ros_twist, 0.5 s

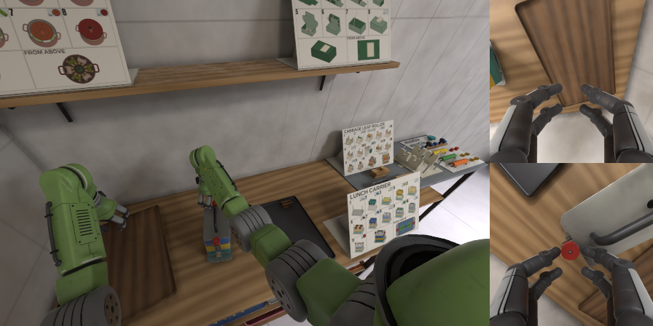R 652 -51 1018, 0 0 -100, -77 63 0, 31, tips 19 -23 146, 18 24 146, -18 23 146, -18 -23 146. L 592 291 1110, 17 3 -99, 16 99 6, 27, tips 18 21 147, 18 -21 147, -18 -22 147, -18 22 147. Base. Camera 116 -26 1682, 72 -25 -65, -32 -95 0

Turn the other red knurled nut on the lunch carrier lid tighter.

right_twist: {linear: {x: 0.002, y: -0.006, z: 0.000}, angular: {x: 0.00, y: 0.00, z: 0.00}}
right_gripper: {position: 0.022}
right_thumb: {thumb_x: 0.000, thumb_y: 0.012, thumb_z: 0.000}
right_index: {index_x: 0.000, index_y: -0.008, index_z: 0.000}
right_middle: {middle_x: 0.000, middle_y: -0.010, middle_z: 0.000}
right_ring: {ring_x: 0.000, ring_y: 0.011, ring_z: 0.000}
left_twist: {linear: {x: 0.000, y: 0.000, z: 0.000}, angular: {x: 0.00, y: 0.00, z: 0.00}}
left_gripper: {position: 0.027}
left_thumb: {thumb_x: 0.000, thumb_y: 0.000, thumb_z: 0.000}
left_index: {index_x: 0.000, index_y: 0.000, index_z: 0.000}
left_middle: {middle_x: 0.000, middle_y: 0.000, middle_z: 0.000}
left_ring: {ring_x: 0.000, ring_y: 0.000, ring_z: 0.000}
cmd_vel: {linear: {x: 0.000, y: 0.000}, angular: {z: 0.000}}
